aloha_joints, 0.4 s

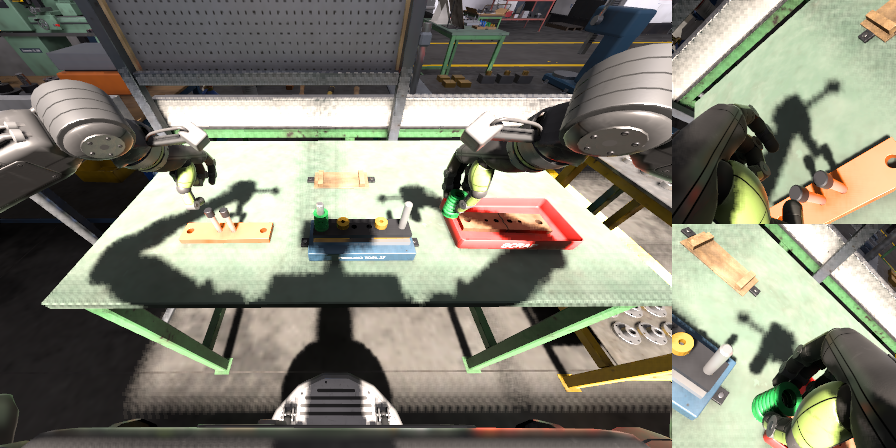R joints 112 65 -83 131 82 -87 61, 401 -216 170, 0 0 -100, 100 9 0, 23, tips 15 29 124, 21 67 125, 4 67 126, -13 61 122, -28 63 110. L joints 97 67 -77 121 72 -83 55, 458 268 132, 0 0 -100, -100 -2 0, 31, tips 16 -16 107, 16 -79 108, 6 -43 74, -10 -41 66, -22 -39 60. Torso joints 321. Base. Head 0 48. Camera 100 0 438, 67 0 -74, 0 -100 0
[1.687, 1.173, -1.351, 2.118, 1.251, -1.457, 0.955, 0.32, 0.016, -0.016, 0.107, 0.016, -0.079, 0.108, 0.006, -0.043, 0.074, -0.010, -0.041, 0.066, -0.022, -0.039, 0.060, 1.947, 1.127, -1.443, 2.279, 1.428, -1.511, 1.069, 0.24, 0.015, 0.029, 0.124, 0.021, 0.067, 0.125, 0.004, 0.067, 0.126, -0.013, 0.061, 0.122, -0.028, 0.063, 0.110, 0.321, 0.000, 0.000, 0.000, 0.002, 0.836]

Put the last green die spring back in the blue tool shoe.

[1.689, 1.172, -1.350, 2.119, 1.253, -1.459, 0.955, 0.32, 0.016, -0.015, 0.108, 0.016, -0.080, 0.108, 0.006, -0.043, 0.074, -0.010, -0.041, 0.066, -0.022, -0.039, 0.060, 1.971, 0.868, -1.477, 2.149, 1.400, -1.530, 1.197, 0.08, 0.016, 0.044, 0.119, 0.020, 0.057, 0.123, 0.005, 0.061, 0.124, -0.013, 0.061, 0.122, -0.028, 0.064, 0.110, 0.320, 0.000, 0.000, 0.000, 0.001, 0.834]
